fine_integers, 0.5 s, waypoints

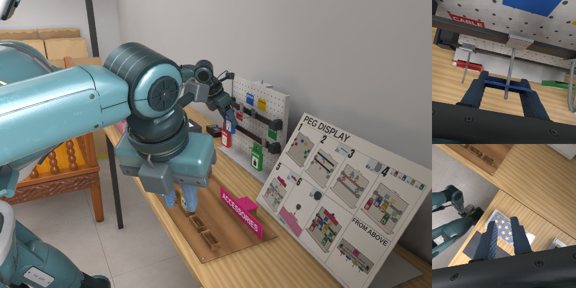R 306 -354 308, 25 34 -91, 79 -61 -1, 22. L 679 307 165, 48 3 -88, 9 -100 1, 49. Base. Camera 196 -765 574, 34 85 -39, 93 -37 0
30634,-35383,30772,-25977,-12646,-5582,2214,67940,30666,16490,-30274,-1378,-7795,4921,0,0,0

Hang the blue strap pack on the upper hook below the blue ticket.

30622,-35377,30775,-25975,-12645,-5581,2214,70063,30773,16050,-30260,-1385,-7826,4638,-8,17,-1
